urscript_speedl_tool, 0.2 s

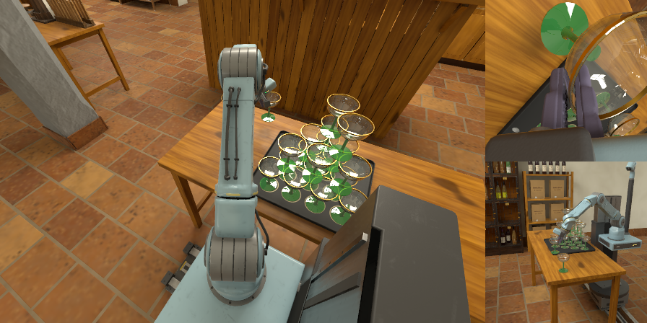R 94 551 808, 33 92 20, 78 -39 48, 7. Base. Camera 706, 0 76 64, 100 0 0

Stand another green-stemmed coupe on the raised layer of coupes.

speedl(in_tool([-0.166, 0.003, -0.157, 0.00, 0.00, 0.00]), a=5)
rq_move(255)
set_base([0.000, 0.000, 0.00])
